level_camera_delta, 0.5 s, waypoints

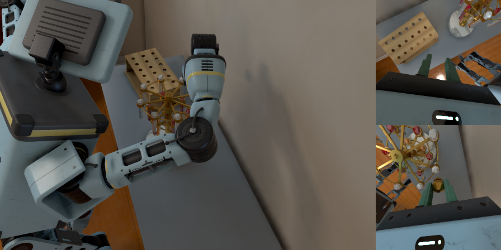R 75 873 921, -1 100 0, 99 1 13, 28. L -240 876 1224, 42 90 -15, -35 0 -94, 33. Base. Camera 1220, 3 74 67, 100 -5 0

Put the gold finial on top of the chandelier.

R420500554500458501472 L500500500 B500500500
